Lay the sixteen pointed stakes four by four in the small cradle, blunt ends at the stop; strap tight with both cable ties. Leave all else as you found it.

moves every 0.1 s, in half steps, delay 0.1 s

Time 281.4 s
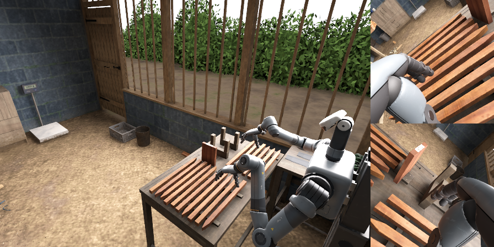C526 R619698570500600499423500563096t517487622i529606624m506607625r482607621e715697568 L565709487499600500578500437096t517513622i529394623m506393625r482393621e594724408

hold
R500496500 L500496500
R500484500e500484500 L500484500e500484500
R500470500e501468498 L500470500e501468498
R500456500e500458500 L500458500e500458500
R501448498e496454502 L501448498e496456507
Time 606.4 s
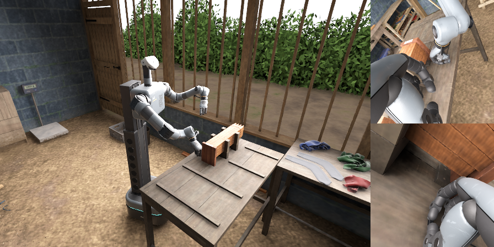C526 R531754615500600500562500422000t517534607i525554608m506544573r487541565e471670564 L541693689500600500505500600006t517470607i525438609m506456575r487459566e478679759

R500502500m500500497r500500497
Ri500496499m500500497r500500497
Rm500500497r500500497
hold
Rm500500497r500501497
hold
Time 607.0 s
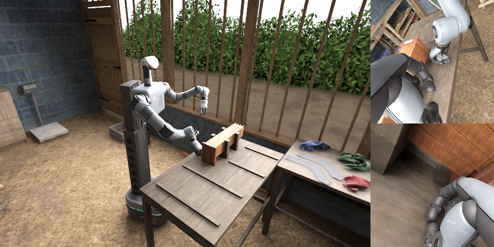C526 R531754615500600500562500422000t517535607i525553609m506544569r487541561e471670564 L541693689500600500505500600006t517470607i525438609m506456575r487459566e478679759

hold
hold
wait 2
R499484502m500501499
R499462502
R502436501504498498500
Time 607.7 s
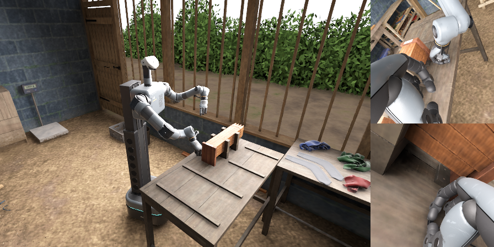C526 R531753616500600500562500422000t517535607i525554609m506544566r487542558e471669564 L541693689500600500505500600006t517470607i525438609m506456575r487459566e478679759

R502418501512496496500e493460459
R502404501522494493500e482454447
R503396502529494488500e469454438
R505392503534492489500e461456440
R505392503534492489500e457456445
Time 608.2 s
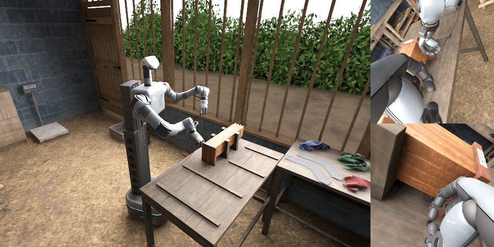C526 R532730616506599515565508425000t517535607i524553609m506545565r487542558e467659552 L541693689500600500505500600006t517470607i525438609m506456575r487459566e478679759

R505392503535492487500e456458451
R506396506534492489500e455460455
R504406505531494490500e460466466
R505420503526494491500e466468472
R503442502519496493500
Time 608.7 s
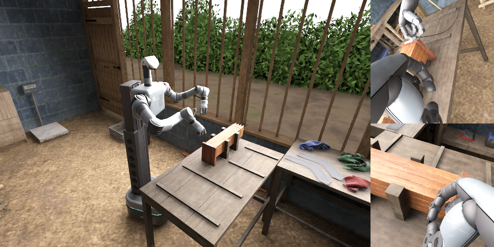C526 R533701619514588546572522435000t518535607i524553609m506545565r487542558e455648539 L541693688500600500505500600006t517470607i525438609m506456575r487459566e478679759

R503460502512498496500
R502480501507498497500
hold
hold
hold
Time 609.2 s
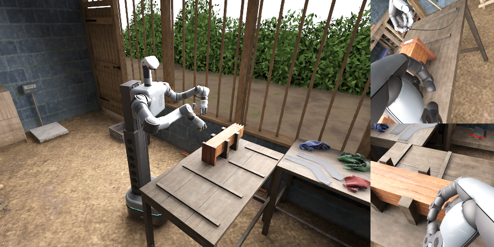C526 R534691620516582555575526439000t518535607i524553609m506545565r487542558e451645536 L541693689500600500505500600006t517470607i525438609m506456575r487459566e478679759

hold
R503470502509498497500
R508438506520496492500
R510414507529494486500
R509398508534494482500e465476484
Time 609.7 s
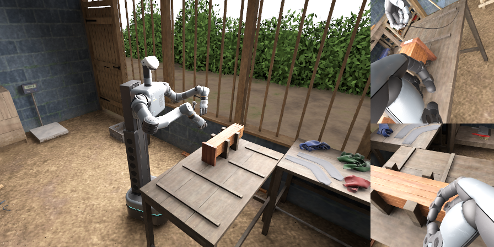C526 R535684620518577561577528442000t518535607i524553609m506545565r487542558e449643535 L542693689500600500505500600006t517470607i525438609m506456575r487459566e478679759

R509388508538492480500e462474484
R511388509538490480500e466478487
R511400509533490479500e477482492
R509410511529492481500
R511418512527494482500
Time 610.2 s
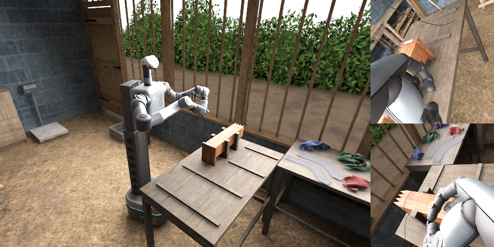C526 R538655624524550583586529458000t518535607i524553609m506545565r487542558e440637531 L541693688500600500505500600006t517470607i525438609m506456575r487459566e478678759

R513426513524494482500
R515438513520496485500
R517446511517500485500
R515452513516500487500
R513456513515500488500
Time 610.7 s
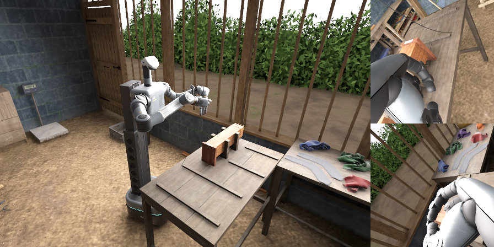C526 R542635627526527593592523467000t518535607i524553609m506545565r487542558e442639531 L541693688500600500505500600006t517470607i525438609m506456575r487459566e478679759

R509460511512500489500
R506464509511500491500e511510505
R505464503511500491500
R504466498511500491500
R501468496510500492500
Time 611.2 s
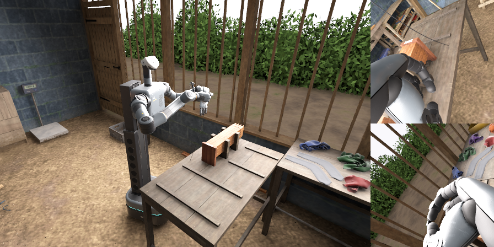C526 R544624630528514595594518470000t518535607i524553609m506545565r487542558e445643533 L541693689500600500505500600006t517470607i525438609m506456575r487459566e478679759

R496472495510500492500
R499470494510500492500
R502468497510500492500
R509456504507500493500
R518442509
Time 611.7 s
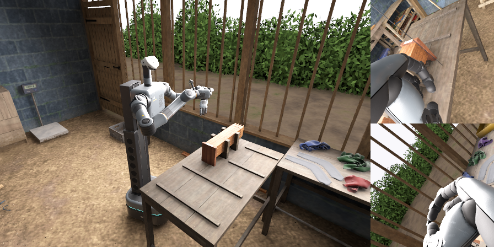C526 R545614629529502596595514471000t518535607i524553609m506545565r487542558e446646534 L541693688500600500505500600006t517470607i525438609m506456575r487459566e478679759

R527416513501502498500e543446512
R533394512
R535380502
R538374487
R541390467
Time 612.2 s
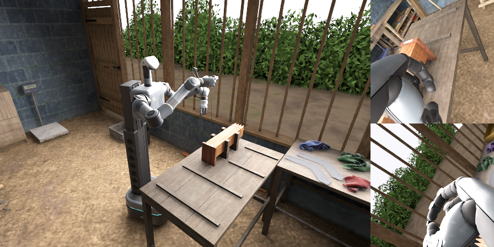C526 R552590631529500596595512471000t518535607i524553609m506545565r487542558e457632538 L542693689500600500505500600006t517470607i525438609m506456575r487459566e478679759

R544408452
R552434436
R561454423
R571470413
R576480409
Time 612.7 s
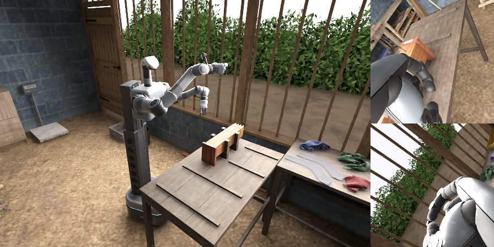C526 R566568617528501596595512472000t518535607i524553609m506545565r487542558e463618543 L541693689500600500505500600006t517470607i525438609m506456575r487459566e478679759

R573494416
R568506430
R560510446e528490533
R551516457500504500500
R539524464
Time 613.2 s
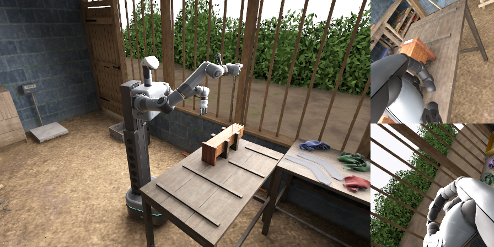C526 R585567597528500596595512473000t518535607i524553609m506545565r487542558e473617553 L542693688500600500505500600006t517470607i525438609m506456575r487459566e478679759

R528538468
R517564471
R506590470
R496608473
R492612480e472566462
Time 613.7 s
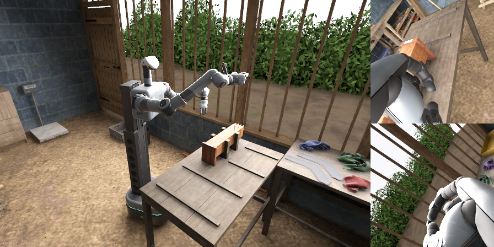C526 R592581589529500596595512471000t518535607i524553609m506545565r487542558e474624553 L541693689500600500505500600006t517470607i525438609m506456575r487459566e478679759

R490600486
R492578494
R492552502
R491530506
R495514504
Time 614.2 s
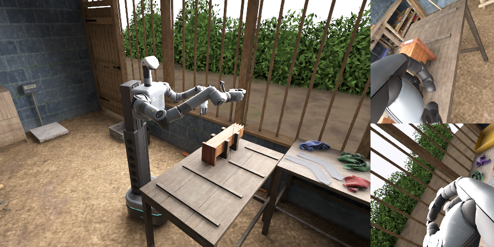C526 R589605585530500596595512471000t518535607i524553609m506545565r487542558e468638546 L541693688500600500505500600006t517470607i525438609m506456575r487459566e478679759

hold
hold
hold
R499498502
R494498506
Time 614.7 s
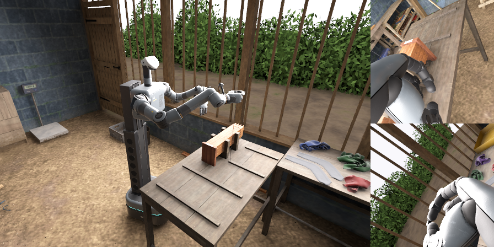C526 R589607586529500596595512471000t518535607i524553609m506545565r487542558e467639545 L541693688500600500505500600006t517470607i525438609m506456575r487459566e478679759

R484498513
R470500523
R459500533500498500500
R452498540e463492473
R445496545e457490471
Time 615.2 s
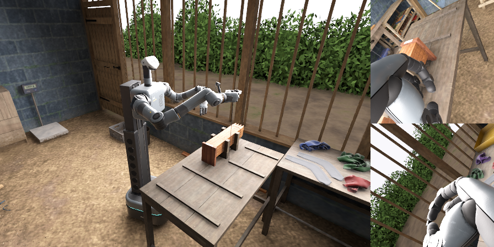C526 R583607591529500596595512471000t518535607i524553609m506545565r487542558e462640542 L541693688500600500505500600006t517470607i525438609m506456575r487459566e478679759

R445498545e457490474
R452500543
R462500535
R472500524
R483500515
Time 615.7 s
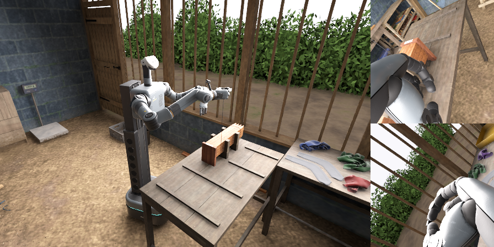C526 R570606602529501596595512471000t518535607i524553609m506545565r487542558e452637536 L541693689500600500505500600006t517470607i525438609m506456575r487459566e478679759

R494504508
R501506503501498498500
R502504501
R507504497500500500500
R514508490
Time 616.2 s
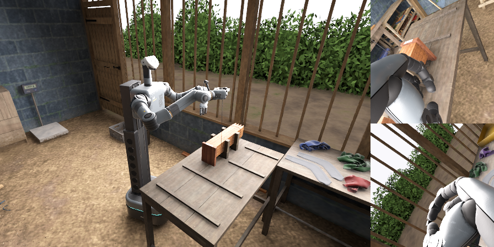C526 R568607604528500596595512472000t518535607i524553609m506545565r487542558e451637535 L541693688500600500505500600006t517470607i525438609m506456575r487459566e478679759

R522512481
R531516472
R538526465500502500500
R543534461500504500500
R547544459500506500500
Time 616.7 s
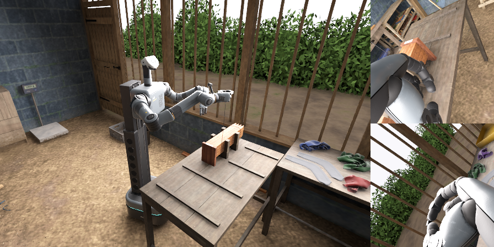C526 R575611599529500596595512471000t518535607i524553609m506545565r487542558e455640537 L541693689500600500505500600006t517470607i525438609m506456575r487459566e478679759

R547552459500506500500
R548554457500508500500
R549550456499512502500
R549550456499514502500e520508516
R548552457501514503500e522506517
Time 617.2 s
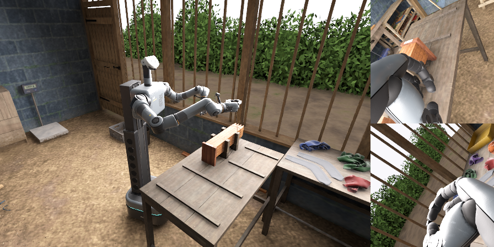C526 R588624587535500594593512465000t518535607i524553609m506545565r487542558e461647543 L541693688500600500505500600006t517470607i525438609m506456575r487459566e478679759

R545556462504512505500
R540564466508510510500
R532572471511508512500
R523576477513504513500
R512582489513502516500 L496504492
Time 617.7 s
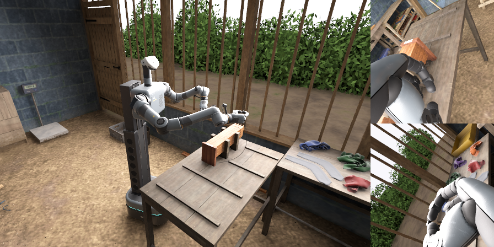C526 R600641577544498590588520457000t518535607i524553609m506545565r487542558e467652549 L541693689500600500505500600006t517470607i525438609m506456575r487459566e478679759

R501584498512502515500 L488514478
R491582506509500511500 L482526459
R482580512506498506500 L475536440
R478578519502496501500e482536502 L470542429
R473576523496492495500e483540508 L466548422
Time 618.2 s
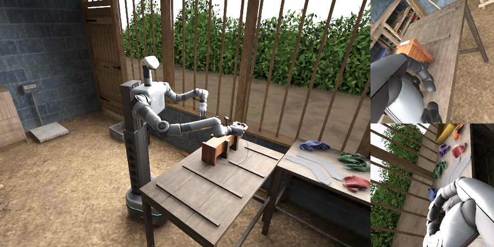C526 R600663577544494589585534460000t518535607i524553609m506545565r487542558e467661553 L538699680500600500505500600006t517470607i525438609m506456575r487459566e478681758

R471574526491488489500 L465550419
R468572529487486484500 L465550419
R469562528485484480500 L468552423
R472552524483482479500 L468560426
R477538520485484480500 L473566436
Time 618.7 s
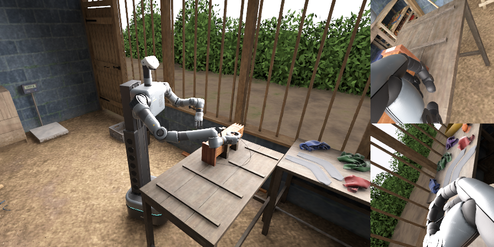C526 R591683584534498594592520467000t518535607i524553609m506545565r487542558e463673558 L529713658500600501505499600006t517470607i525438609m506456575r487459566e480687750

R484526516485486483500 L480572455e483530472
R489516512487488487500 L486566474
R492510509491492492500 L493552488
R494506506494496494500 L498532499
L500514500
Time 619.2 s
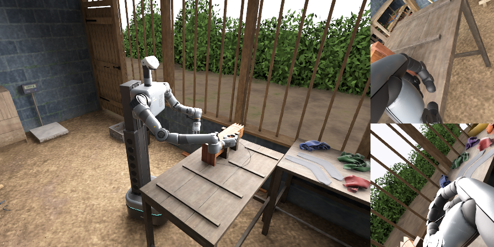C526 R587690588523505597597503477000t518535607i524553609m506545565r487542558e465677563 L524730647500600500505500600006t517470607i525438609m506456575r487459566e478693743

R500500500500498500500
hold
hold
hold
R502496497502504504500
